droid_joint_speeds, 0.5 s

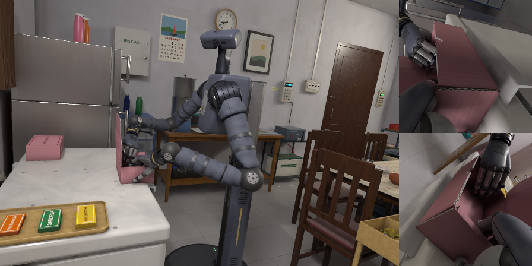R joints 36 30 -53 101 73 -62 -62, 460 -8 873, 25 17 -95, -25 96 11, 15, tips 16 42 121, 21 73 125, 4 72 124, -13 72 121, -28 74 109. L joints -22 26 0 130 46 -54 -74, 403 200 867, 61 9 -79, -25 96 -8, 5, tips 12 -38 124, 20 -58 123, 4 -58 125, -12 -60 122, -28 -61 109. Torso joints 742. Base. Camera 313 1218 1281, -15 -97 -19, -99 13 10

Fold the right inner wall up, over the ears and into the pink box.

[0.00, 0.00, 0.00, 0.00, 0.00, 0.00, 0.00, 1.00, 0.000, 0.009, -0.001, 0.000, -0.003, 0.000, 0.000, -0.005, 0.000, 0.001, -0.008, 0.001, 0.000, -0.006, 0.000, 0.00, 0.00, 0.00, 0.00, 0.01, 0.00, 0.00, 1.00, 0.000, 0.000, 0.000, 0.000, 0.000, 0.000, 0.000, 0.000, 0.000, 0.000, 0.000, 0.000, 0.000, 0.000, 0.000, 0.000, 0.000, 0.000, 0.000]
